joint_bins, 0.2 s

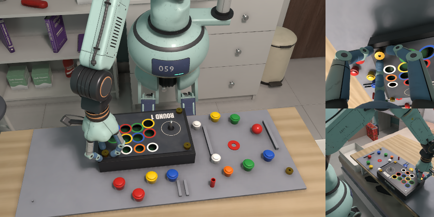R joints 23 41 93 5 39 -168, 487 -216 857, 1 0 -100, -78 63 -1, 29, tips 0 -23 146, 20 11 147, -20 11 147. Torso joints 283. Base. Camera 1059 -87 1583, -71 4 -70, 5 100 1

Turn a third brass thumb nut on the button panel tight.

128 128 128 128 128 128 52 128 128 128 128 128 128 128 128 128 128 128 128 128
